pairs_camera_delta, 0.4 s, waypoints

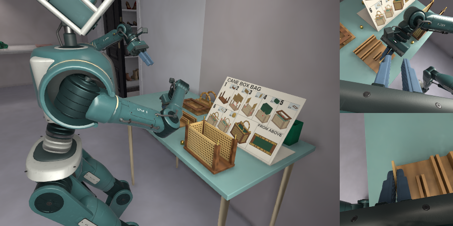R -28 -37 1179, -39 40 83, 85 -20 49, 5. L -102 -255 1089, 61 79 0, -45 34 -82, 20. Base. Camera 1321, 2 -92 -40

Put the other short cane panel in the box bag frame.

R: position x=+0 y=-6 z=-2 grip=-4 | base forward=+0 left=+0 turn_left=+0.0
